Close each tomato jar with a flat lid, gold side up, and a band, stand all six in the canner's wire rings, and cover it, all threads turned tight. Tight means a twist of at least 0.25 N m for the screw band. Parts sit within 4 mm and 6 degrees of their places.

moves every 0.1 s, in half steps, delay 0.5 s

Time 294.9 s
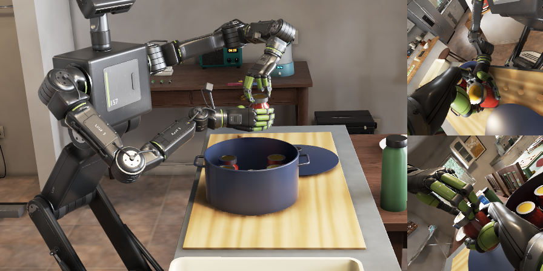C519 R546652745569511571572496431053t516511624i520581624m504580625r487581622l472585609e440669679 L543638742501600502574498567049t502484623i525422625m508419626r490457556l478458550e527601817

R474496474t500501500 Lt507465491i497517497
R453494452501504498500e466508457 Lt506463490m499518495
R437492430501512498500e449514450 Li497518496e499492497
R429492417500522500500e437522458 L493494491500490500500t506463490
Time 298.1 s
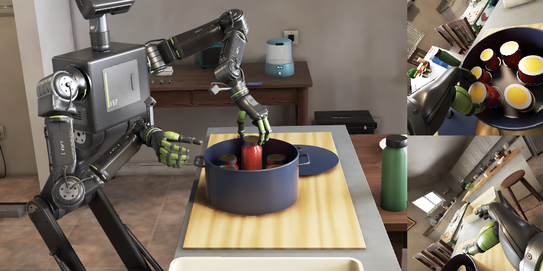C519 R489651664594511467468496405086t515496624i521597625m504597625r488598621l472596606e397683666 L536666718496600504419495558051t516487624i524421625m506421625r490457556l478458550e526589802

L497496501
L496506498498500499500
L495518496494500498500
L495528496
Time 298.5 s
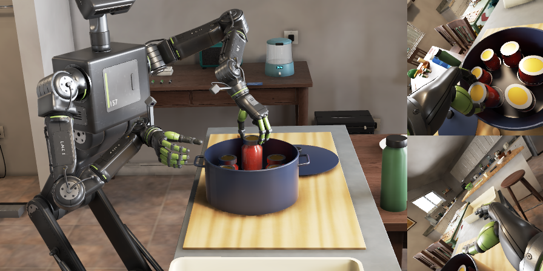C519 R489651664594511467468496405086t515496624i521597625m504597625r488598621l472596606e397684667 L536666718496600504419495558051t516487624i524421625m506421625r490457556l478458550e526589803

L496530498
L496530498t502463489
L496528498
L496524500498500499500e507524499
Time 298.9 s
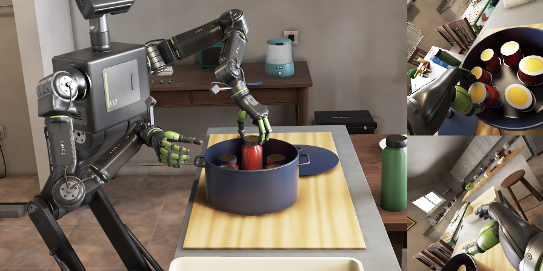C519 R489651664594511467468496405086t515496624i521597625m504597625r488598621l472596606e397684667 L536667718496600503419495558051t516486624i524421625m506421625r490457556l478458550e526589803

L497516501e507524505
L499506502e504518502
Le502508501
hold
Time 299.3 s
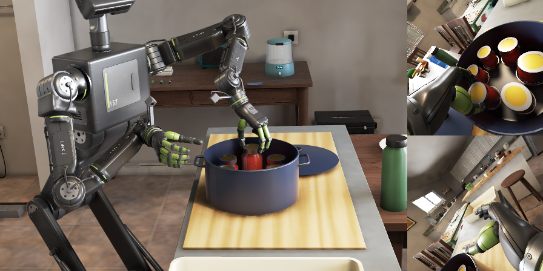C519 R489651664594511467468496405086t515496624i521597625m504597625r488598621l472596606e397684667 L536674718497600501419497558050t516486624i524421625m506421625r490457556l478458550e528594801

hold
L497500501
hold
Lt501477496i498512498m501510498
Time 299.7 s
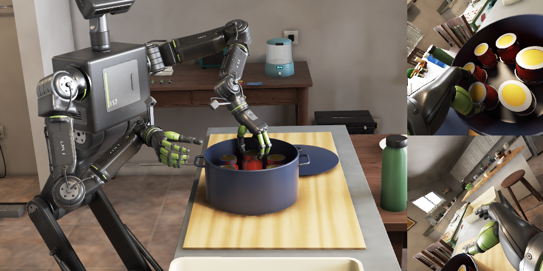C519 R489651664594511467468496405086t515496624i521597625m504597625r488598621l472596606e397683667 L536678717497600500419498558050t516486624i524421625m506421625r490457556l478458550e529598801

Lt500496500i500502500m500502500
Lt500502500i500498500m500498500
Lt500503500i500496500m500496500
Lt500508499i500492500m500492500r500501501l500501501
Lt500509500i500491500m500491500r500500503l501503503
Lt500504500i500496500m500496500r500501504l500501504
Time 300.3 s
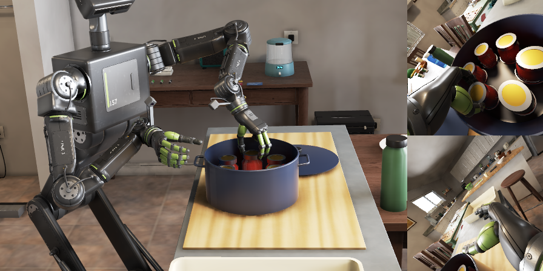C519 R489651664594511467468496405086t515496624i521597625m504597625r488598621l472596606e397683667 L536678717498600500419498558051t516487624i524421625m506421625r490457556l478458550e529599801

Lr500503505l501502504
L498488499t499498500r500502506l501501505
L499466502t499498500i500501500
L506440507501496498500t500494500i500505500m500505500r500500504l500500504
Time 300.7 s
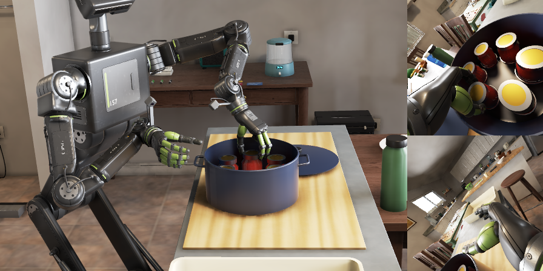C519 R489651664594511467468496405086t515496624i521597625m504597625r488598621l472596606e397683667 L536678718497600501418497558057t516490624i524418625m506418625r490457556l478458551e529599801

L514418517501484498500t500494500l500500502
L525418532501474498500t500494500i500505500m500505500e485460531
L546438556501464498500t500495500i500505500m500505500e485472541
L562472574501456498500t500493500m500504499r500500499e489492545
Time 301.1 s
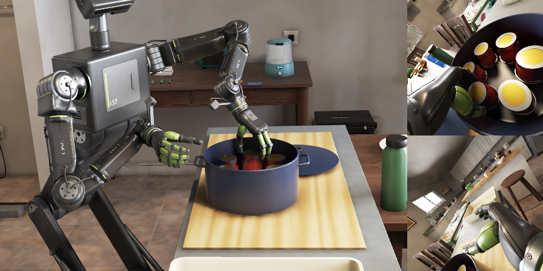C519 R489651664594511467468496405086t515496624i521597625m504597625r488598621l472596606e397683667 L536678718497600501419497558069t515495624i524412625m506412625r490460562l479461556e529598801

L568508579500450500500t500498500m500502500r499500500e496512540
L569532577500448500500t500494500i500504500m500504500r500500499
L566548576501448498500t500501500i500501500m501500500r500500501e507542525
L562552574502448496500i500499500m500499500e508546517
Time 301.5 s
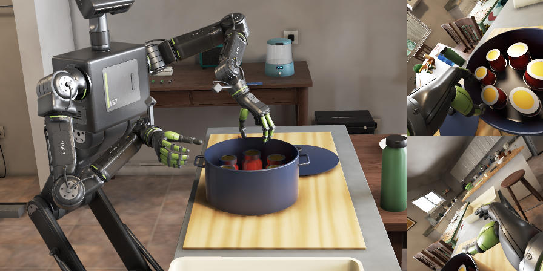C519 R489651664594511467468496405086t515496624i521597625m504597625r488598621l472596606e397683667 L539663721498600500413498549058t515489624i524417625m506417625r490460566l479461560e527591806

L561554572501450498500m500498500
L562552570501452498500i500499500
L558550568501458498500
L549544558501466498500e504536506
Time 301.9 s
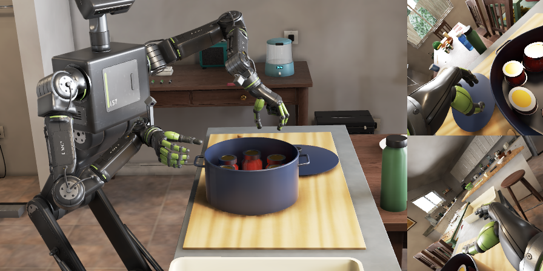C519 R489651664594511467468496405086t515496624i521597625m504597625r488598621l472596606e397684667 L553663738498600500401498515048t515484624i524421625m506421625r490460566l479461560e525593816

L538532544501476498500r500500499e503530503
L522520529500484500500e502518501
L507508514
L501498503
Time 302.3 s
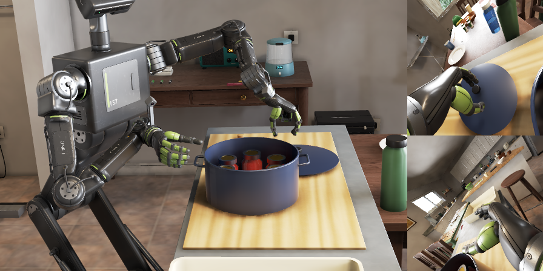C519 R489651664594511467468496405086t515496624i521597625m504597625r488598621l472596606e397683667 L567675754499600500402499478050t515485624i524421625m506421625r490460567l479461560e527602819

L496496498501500498500
hold
L496498498
L498498499
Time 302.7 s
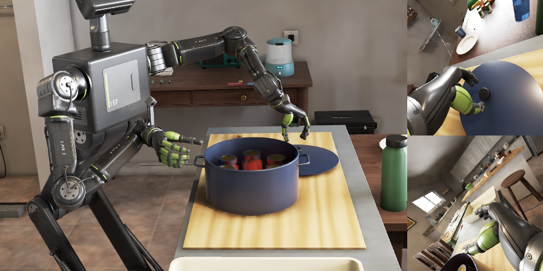C519 R489651664594511467468496405086t515496624i521597625m504597625r488598621l472596606e397684667 L576683764499600500409499459050t515485624i524421625m506421625r490460566l479461560e527607821

hold
hold
hold
hold
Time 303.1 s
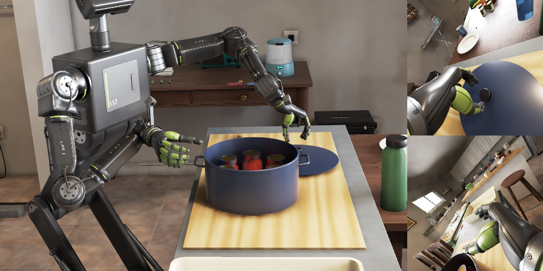C519 R489651664594511467468496405086t515496624i521597625m504597625r488598621l472596606e397684667 L576683765500600500409500458050t515485624i524421625m506421625r490460566l479461560e527608821

L496498498
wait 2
L498514499
L499530497
L499536497
L499534497
L496526498
L496516498
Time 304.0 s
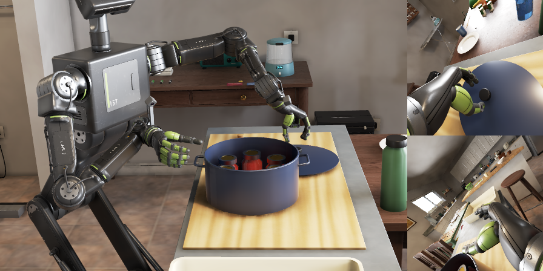C519 R489651664594511467468496405086t515496624i521597625m504597625r488598621l472596606e397684667 L576684764500600500409500458050t515485624i524421625m506421625r490460566l479461560e527608821

L498506499
L497500501
hold
Lt500494500i500506500m500506500
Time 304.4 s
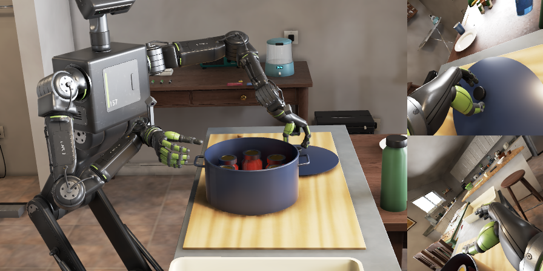C519 R489651664594511467468496405086t515496624i521597625m504597625r488598621l472596606e398684667 L577691764499600500409500458050t515485624i524421625m506421625r490460566l479461560e528611818

Lt500488500i500512500m500512500
Lt500488500i500512500m500512500
Lt500499500i500501500m500501500
Lt500493498i499504498m500503498r500500499l500500499
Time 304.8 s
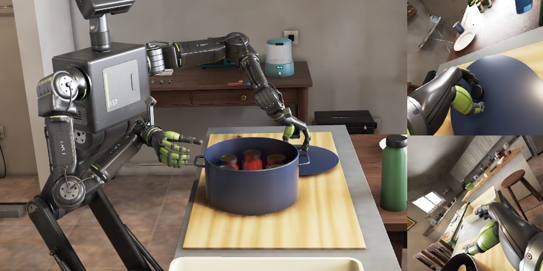C519 R489651664594511467468496405086t515496624i521597625m504597625r488598621l472596606e397684667 L576694764500600500409500458050t515485624i524421625m506421625r490460566l479461560e528612818

Lt502479494i498510497m500509496r500500497l501500497
Lt503468488i498517495m499515494
Lt503470489r500500497l501499497
Lt503469488i498518495m500517494r500500497l501500497
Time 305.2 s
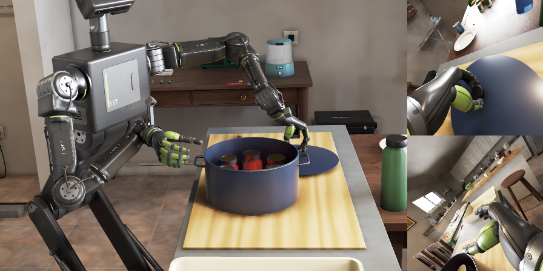C519 R489651664594511467468496405086t515496624i521597625m504597625r488598621l472596606e397684667 L576694764500600500409500458034t515477624i524429626m506429626r490460566l479461560e528612818

Li498519495l500500498
Lr500500497l500500498
Lt503469488l500500498
Li497517495m499515495r500499497l500499498
L499494497t502471489i497516495l500499498
